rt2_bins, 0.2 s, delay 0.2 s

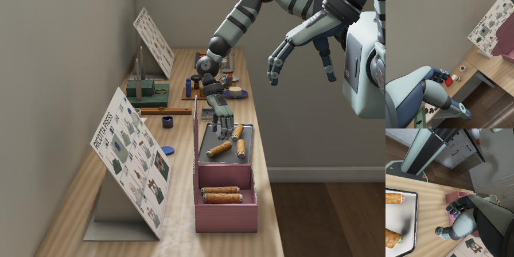R 463 -172 973, 16 0 -99, -58 81 -10, 44, tips 12 11 104, 18 67 105, 3 68 105, -10 67 102. L 334 467 1348, 0 0 -100, -100 0 0, 81, tips 13 10 103, 18 -89 104, 3 -89 105, -11 -90 102. Base. Camera 491 1387 1638, 3 -92 -39, -100 -3 -2

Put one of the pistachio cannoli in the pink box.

0 129 99 115 132 133 149 117 128 128 128 128 128 128 128 128 128 128 128 128 128 128 128 128 128 128 0 128 128 128 128 128 128 128 128 128 128 128 128 128 128 128
